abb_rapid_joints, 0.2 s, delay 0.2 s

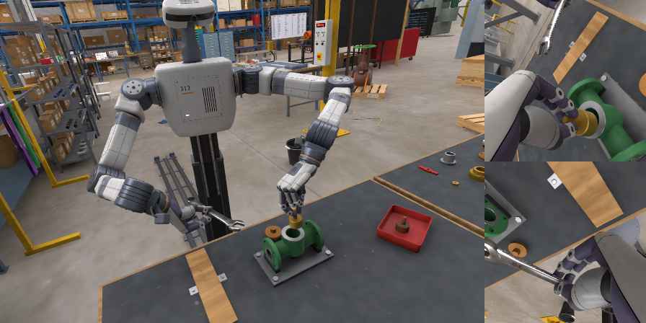R joints 41 25 -35 86 85 -99 108, 502 -51 1028, -40 90 -18, 6 -17 -98, 0, tips 15 39 124, 24 53 125, 6 54 124, -10 43 56, -22 42 51. L joints 79 52 -89 95 101 -48 -55, 582 184 1029, 26 4 -96, -9 100 2, 2, tips 16 -37 124, 25 -54 126, 6 -56 125, -10 -43 56, -22 -42 51. Torso joints 807. Base. Camera 1121 -59 1492, -87 17 -45, 24 97 -9
T_ROB_R: MoveAbsJ [40.9,25.3,-34.7,86.2,85.2,-99.2,107.5], vmax, fine, tool0;
T_ROB_R: g_MoveTo 0.0;
T_ROB_R: Set_thumb [14.5,39.3,123.8];
T_ROB_R: Set_index [24.0,52.9,124.9];
T_ROB_R: Set_middle [6.2,54.1,124.2];
T_ROB_R: Set_ring [-9.9,43.3,56.0];
T_ROB_R: Set_little [-21.9,41.5,50.8];
T_ROB_L: MoveAbsJ [78.7,52.4,-88.6,94.8,100.9,-48.1,-55.3], vmax, fine, tool0;
T_ROB_L: g_MoveTo 2.4;
T_ROB_L: Set_thumb [15.8,-37.4,124.3];
T_ROB_L: Set_index [24.6,-54.1,125.8];
T_ROB_L: Set_middle [6.3,-55.5,125.0];
T_ROB_L: Set_ring [-9.8,-43.2,55.7];
T_ROB_L: Set_little [-22.1,-41.9,50.8];
Set_torso [807.0];
Set_base [0.0,0.0,0.0];

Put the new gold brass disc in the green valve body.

T_ROB_R: MoveAbsJ [40.7,25.4,-34.7,86.3,85.2,-99.1,107.4], vmax, fine, tool0;
T_ROB_R: Set_thumb [22.6,82.5,95.8];
T_ROB_R: Set_index [16.9,28.3,110.2];
T_ROB_R: Set_middle [4.5,34.2,111.4];
T_ROB_R: Set_ring [-10.0,43.1,55.9];
T_ROB_R: Set_little [-21.3,41.6,51.5];
T_ROB_L: MoveAbsJ [78.5,50.9,-89.2,93.5,101.7,-45.8,-57.4], vmax, fine, tool0;
T_ROB_L: g_MoveTo 0.0;
T_ROB_L: Set_thumb [16.8,-49.8,119.9];
T_ROB_L: Set_index [22.3,-47.9,123.2];
T_ROB_L: Set_middle [5.9,-49.1,122.1];
T_ROB_L: Set_ring [-9.9,-43.5,55.5];
T_ROB_L: Set_little [-21.6,-41.5,51.2];
Set_torso [808.1];
Set_base [-0.2,0.0,0.0];
